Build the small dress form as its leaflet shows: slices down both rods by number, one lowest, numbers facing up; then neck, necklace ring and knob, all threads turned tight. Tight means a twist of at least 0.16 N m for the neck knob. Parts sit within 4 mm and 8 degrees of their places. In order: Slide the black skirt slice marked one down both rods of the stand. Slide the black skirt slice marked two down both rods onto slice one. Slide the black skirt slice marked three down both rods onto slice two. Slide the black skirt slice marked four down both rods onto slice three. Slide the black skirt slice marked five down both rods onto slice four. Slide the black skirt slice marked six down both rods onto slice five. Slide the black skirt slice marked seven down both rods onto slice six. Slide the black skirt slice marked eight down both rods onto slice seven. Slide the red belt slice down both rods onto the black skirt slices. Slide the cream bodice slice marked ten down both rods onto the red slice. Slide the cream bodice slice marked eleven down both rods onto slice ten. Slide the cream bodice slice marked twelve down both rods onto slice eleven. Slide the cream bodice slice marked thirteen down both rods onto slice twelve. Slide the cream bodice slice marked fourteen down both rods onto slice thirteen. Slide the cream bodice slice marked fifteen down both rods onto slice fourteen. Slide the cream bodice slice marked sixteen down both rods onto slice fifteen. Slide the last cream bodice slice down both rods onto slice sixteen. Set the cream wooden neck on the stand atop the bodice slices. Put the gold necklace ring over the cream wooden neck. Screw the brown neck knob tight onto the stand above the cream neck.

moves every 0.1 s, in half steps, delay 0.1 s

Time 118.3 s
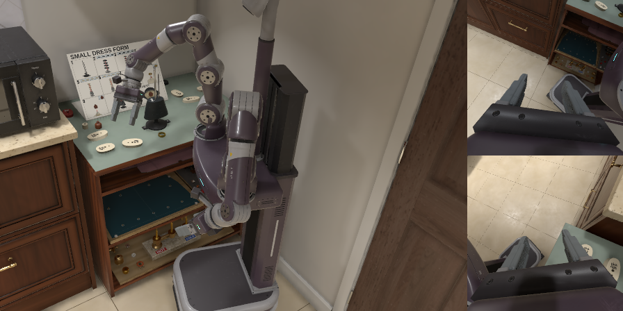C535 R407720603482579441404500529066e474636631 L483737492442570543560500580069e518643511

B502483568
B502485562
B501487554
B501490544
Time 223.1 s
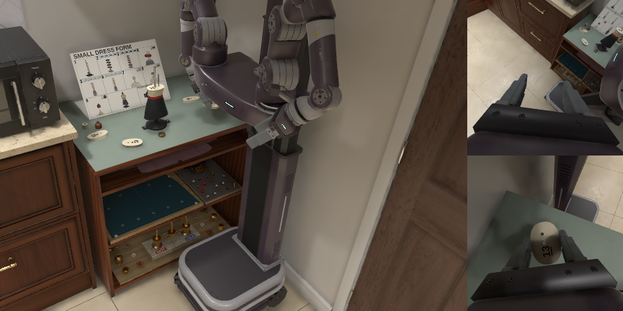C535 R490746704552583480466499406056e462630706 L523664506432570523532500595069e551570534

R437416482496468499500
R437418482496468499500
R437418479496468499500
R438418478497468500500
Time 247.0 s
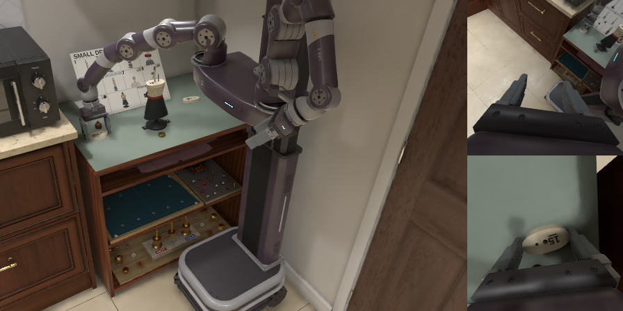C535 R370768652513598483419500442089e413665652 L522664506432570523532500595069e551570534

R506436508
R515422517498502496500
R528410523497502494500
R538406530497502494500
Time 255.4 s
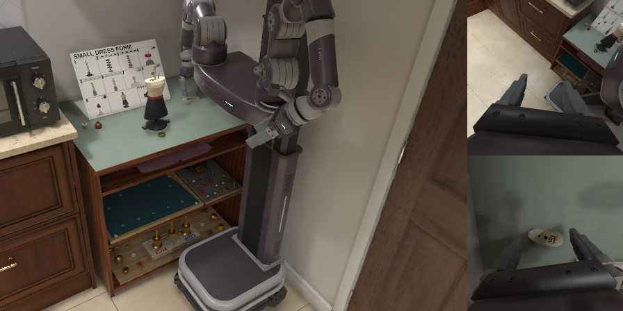C535 R465756746515598486435499424094e467645713 L523664506432570523532500595069e551570534

R500498497
hold
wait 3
R498498496
hold
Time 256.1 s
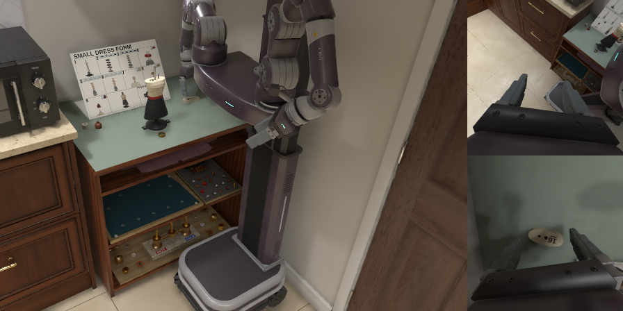C535 R465756746516598486435499424094e467645713 L523664506432570523532500595069e551570534

hold
hold
R503512497
R504526496
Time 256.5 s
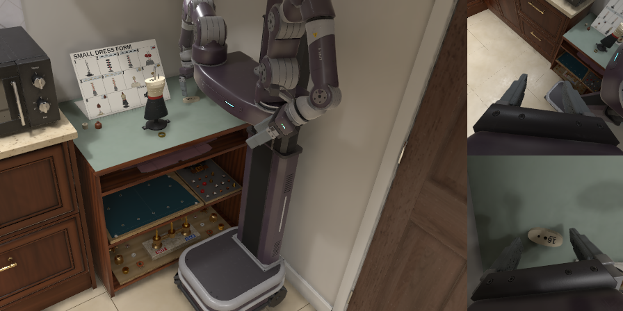C535 R465757746515598486435499424094e467645713 L523664506432570523532500595069e551570534

R503536494
R503536497
R503532497
R501524496503502500500
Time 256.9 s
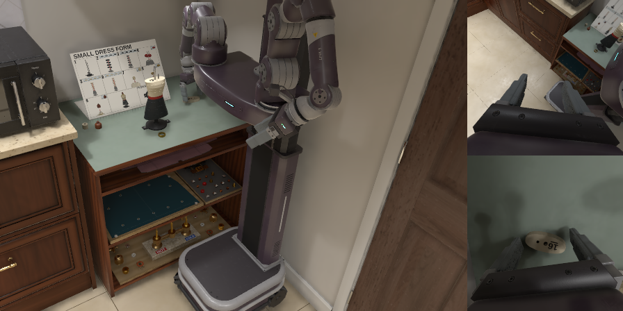C535 R466764745516598486435499424094e468652713 L523664506432570523532500595069e551570534

R498514496503514500500
R496508496501530499500
R497502497500538500500
R497500497500536500500
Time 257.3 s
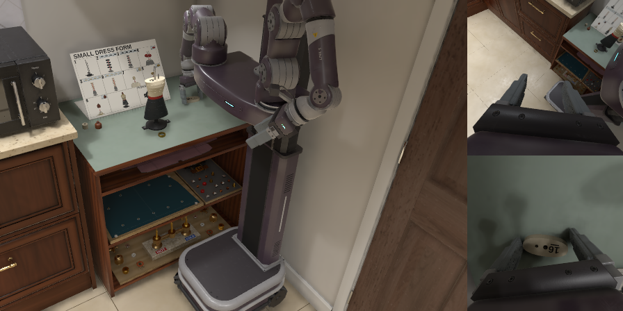C535 R466768745514598484425500434094e468657712 L523664506432570523532500595069e551570534

R497498497500522500500
hold
hold
R501498499500500500460
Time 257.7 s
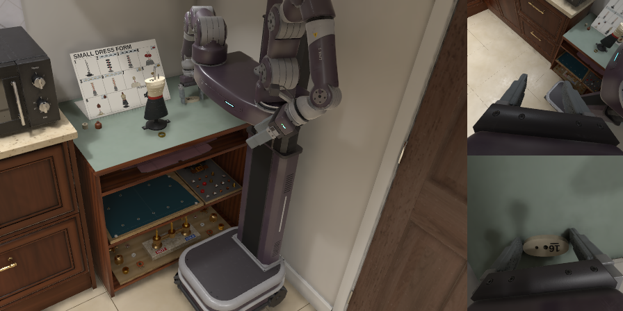C535 R465768745511598482417500445094e469658712 L523664506432570523532500595069e551570534

R501498499500500500460
R500498497501500501460
R500500497501500501460
R500498497500500500460
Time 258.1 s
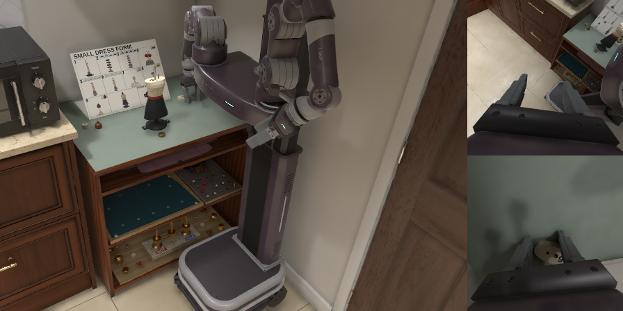C535 R465768744511598483416500445037e469658712 L523664506432570523532500595069e551570534

R499498499500500500477
hold
hold
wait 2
R500484500
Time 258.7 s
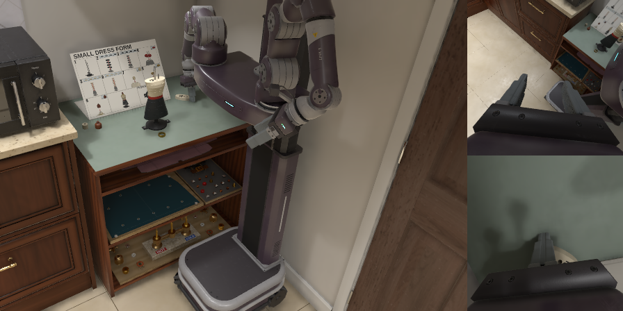C535 R465768744511598483416500445000e469658712 L523664506432570523532500595069e551570534

R499468501501500499540
R493454507501500499540
R489450514500500500540
R489460514499500499540
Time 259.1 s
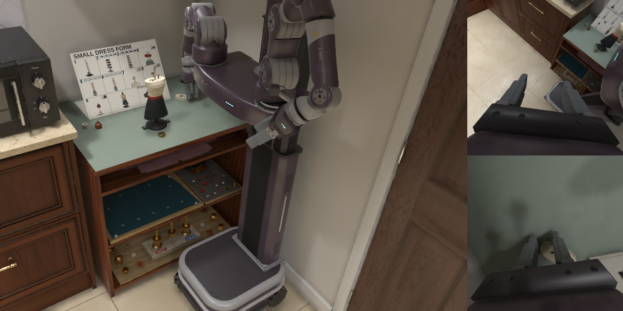C535 R465762745511598483416500445040e469652713 L523664506432570523532500595069e551570534

R490474510499500499538
R489474514
R486470520
R491478513
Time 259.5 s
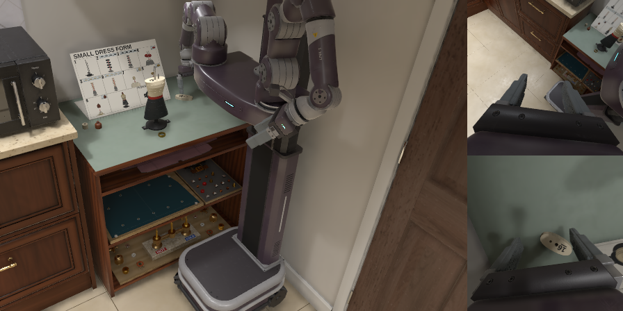C535 R463755749512598483416500445094e468648714 L523664506432570523532500595069e551570534

hold
hold
R500498497
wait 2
R499498499500494500500
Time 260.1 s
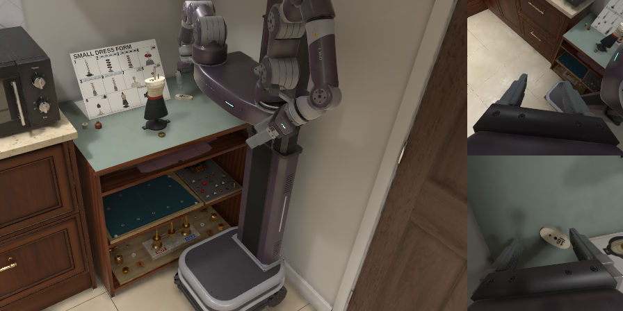C535 R461753751512598483416500445094e467648714 L523664506432570523532500595069e551570534

R497496497500486500500
R496494499500480500500
R496492499500474500500
R494490500501470501500
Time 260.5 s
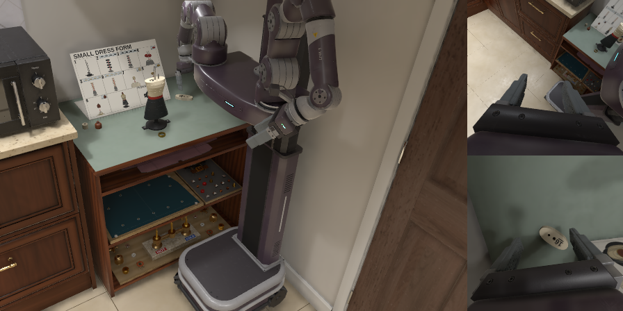C535 R461752751514598484423500436094e466647713 L523664506432570523532500595069e551570534

R493490499501468501500
R493492499500466500500
R493492499499466499467
R493492499500466500500
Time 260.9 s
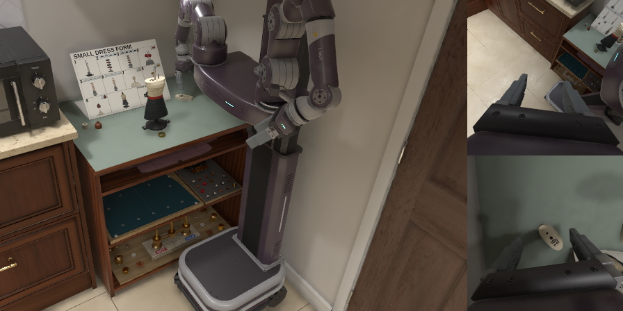C535 R459751751517598488441500419094e464644713 L523664506432570523532500595069e551570534

R492492500500466500500
R492492500500466500500
R492494500500466500500
R493498499500466500500
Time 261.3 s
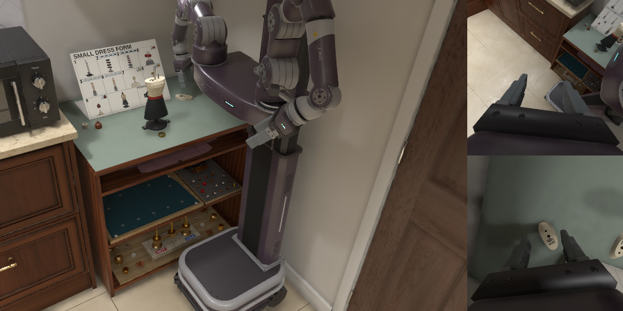C535 R458750752519598492464500407061e462642712 L523664506432570523532500595069e551570534

R494502497500468500500
R496504499500476500500
R497508497500486500500
R498526496500490500500
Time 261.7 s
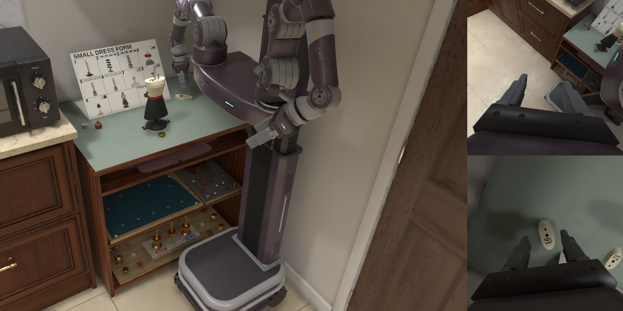C535 R457751752521598496484500401061e460642711 L523664506432570523532500595069e551570534

R500542494501490501500
R500532494
hold
hold
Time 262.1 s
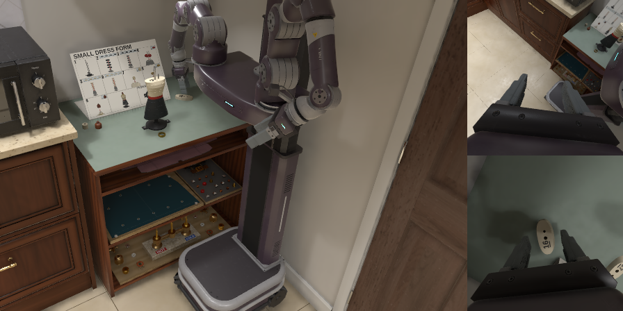C535 R456757751520598498489500401061e460647711 L523664506432570523532500595069e551570534

hold
hold
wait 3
R503516500
R506534500
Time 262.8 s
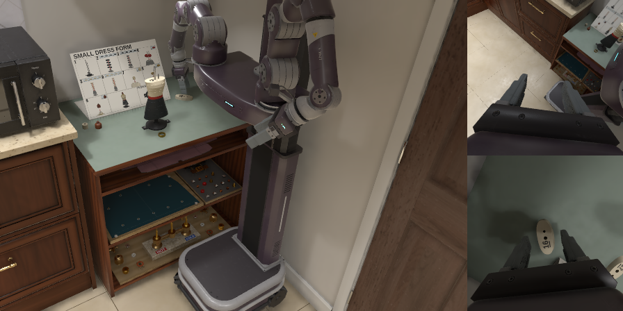C535 R456757751520598498489500401061e460647711 L523664506432570523532500595069e551570534

R507542498
R504540498
R501532499
R500522497
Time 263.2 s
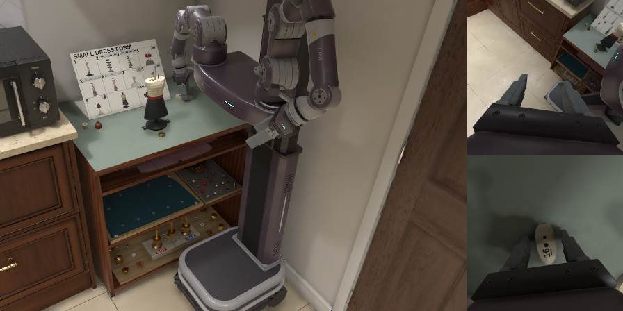C535 R458766751520598497489500401061e461657710 L523664506432570523532500595069e551570534

R499510499
hold
hold
hold
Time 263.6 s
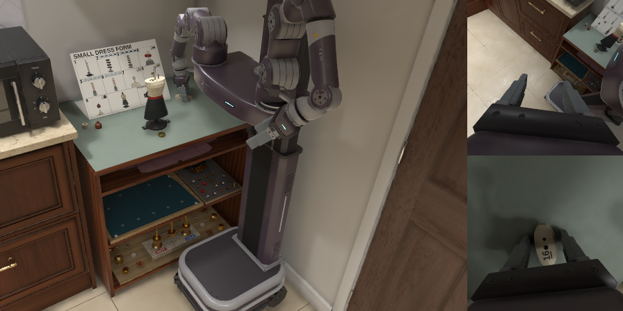C535 R458768751520598498489500401061e461660709 L523664506432570523532500595069e551570534

R499500499499500499460
R499500499499500499460
R500498497500500500460
R500500497500500500490
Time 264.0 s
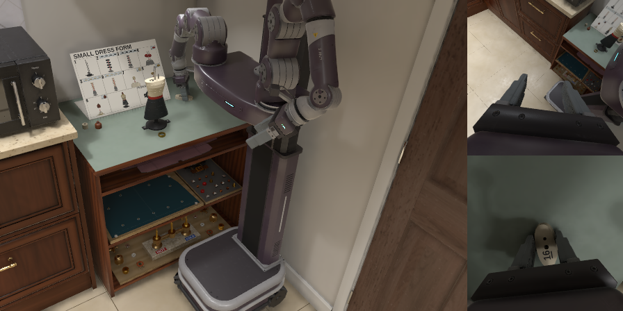C535 R458768751521598498489500401042e461660709 L523664506432570523532500595069e551570534

R500500497500500500490
R500502497500500500490
hold
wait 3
R500482497
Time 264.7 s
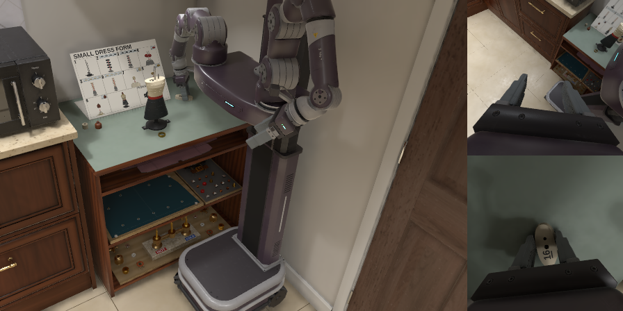C535 R458768751521598497489500401041e461660709 L523664506432570523532500595069e551570534

R500460494500498500500
R494438489499494499490
R487424479497490497468
R484432476497490497500
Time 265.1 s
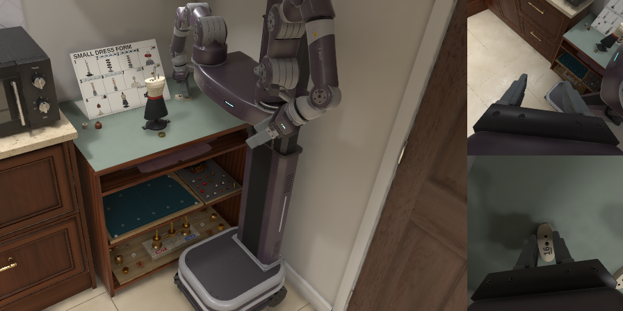C535 R457761751521598498491500400032e460651711 L523664506432570523532500595069e551570534

R491464483
hold
hold
hold
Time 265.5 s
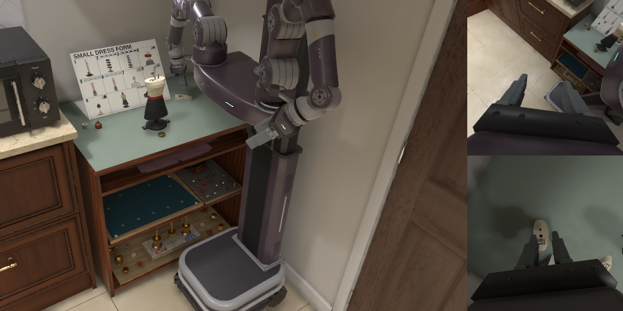C535 R455752748522598498495499400014e458641710 L523664506432570523532500595069e551570534

R502490507501506501500
R505482513501512501540
R505486513501512501540
R503502508501510501540
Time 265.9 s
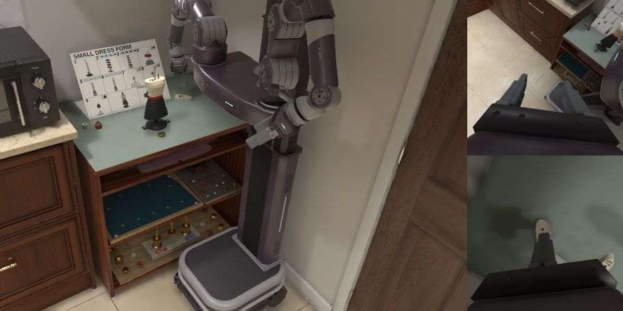C535 R455751749521598497491499400007e459640711 L523664506432570523532500595069e551570534

R503528503503506500524
R503546497
R501534496
hold
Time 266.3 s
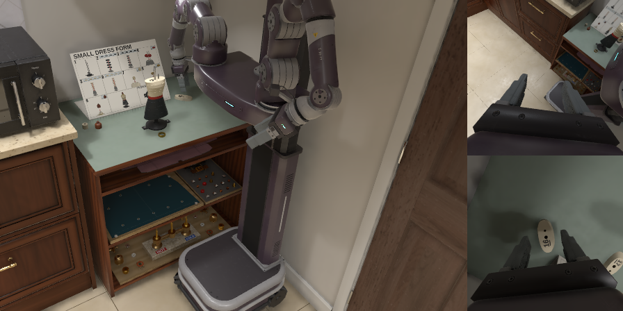C535 R456756750521598497486500401061e460646711 L523664506432570523532500595069e551570534

hold
hold
hold
hold
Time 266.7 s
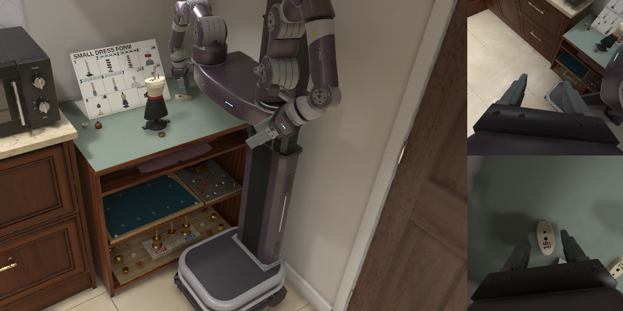C535 R456757750521598497486500401061e460648711 L523664506432570523532500595069e551570534

R501518499500502500500
R504534498
R506542497
R504540498
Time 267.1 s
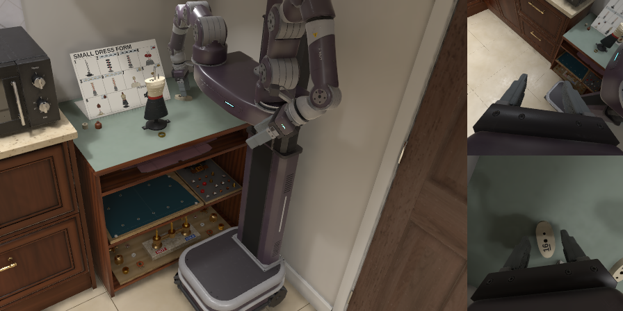C535 R457761750521598497485500401061e460652710 L523664506432570523532500595069e551570534

R501534499501500501500
R500522500
hold
R500504497
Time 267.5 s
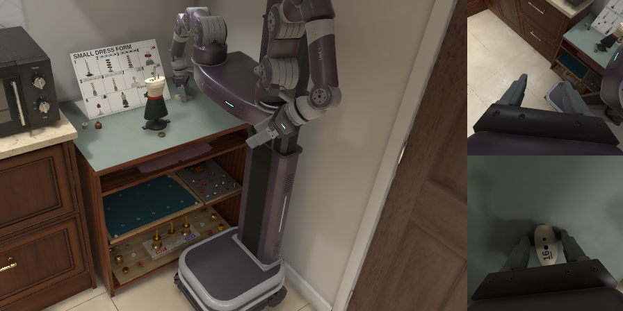C535 R457768750521598497485500401061e461660709 L523664506432570523532500595069e551570534

hold
hold
R500502497499500499460
R500500497497500500460
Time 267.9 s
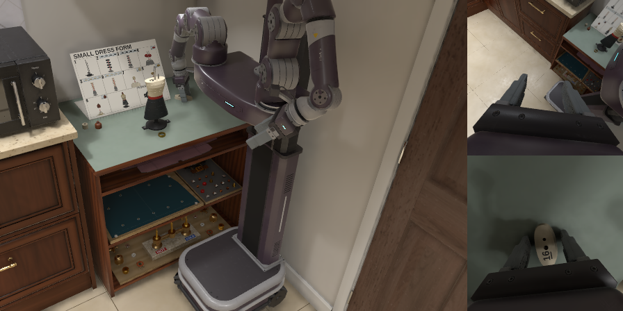C535 R457768750520598498485501401061e461660709 L523664506432570523532500595069e551570534

R500502497499500501460
R500502497500500500490
R500500497500500500490
R500500497499500499490
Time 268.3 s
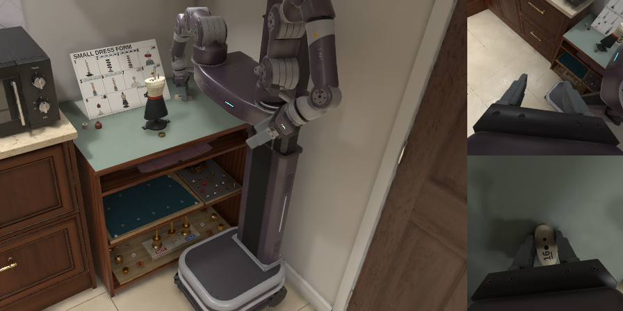C535 R457768750520598497485500401042e461660709 L523664506432570523532500595069e551570534

hold
R500500497500500500500
hold
hold
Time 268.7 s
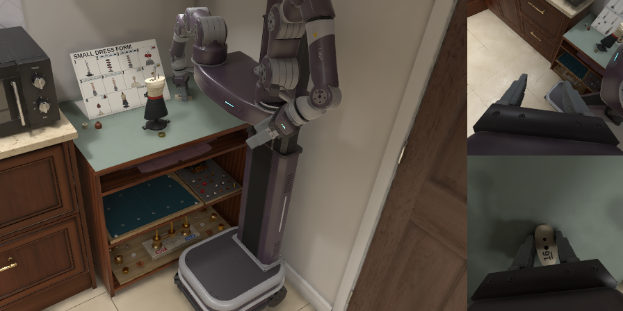C535 R457768750521598497485500401042e461660709 L523664506432570523532500595069e551570534

R500482497
R498458496
R494434492497496500500
R489422479496490499500
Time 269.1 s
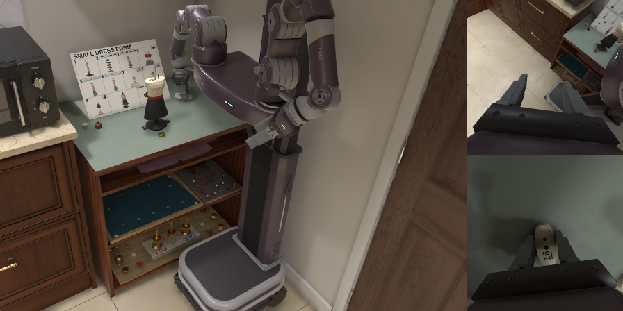C535 R457764750520598498485501401042e461655710 L523664506432570523532500595069e551570534

R481414465497484497500
R473412453496480496500
R464412445494478497500
R463416440496478499500
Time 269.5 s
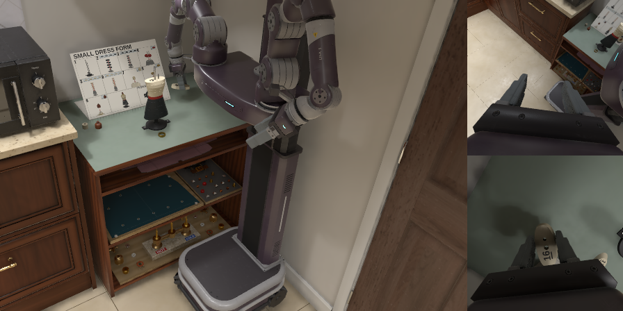C535 R453748744522598498496499400042e456635709 L523664506432570523532500595069e551570534

R465416437497478500500
R467420436497478500500
R468420435497478500500
R468420435499478499500
